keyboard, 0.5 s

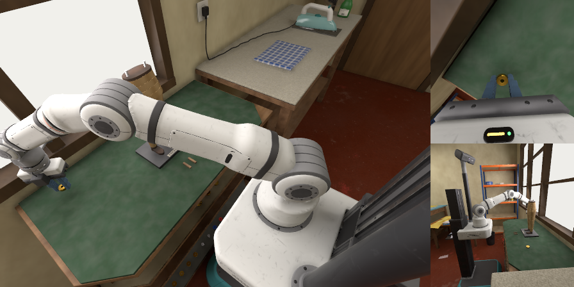R -540 621 365, 0 100 0, 98 0 21, 25. Base. Camera 1443, -2 75 66, 100 2 0

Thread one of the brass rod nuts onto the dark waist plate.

> d58 r91 w41 q4 x7
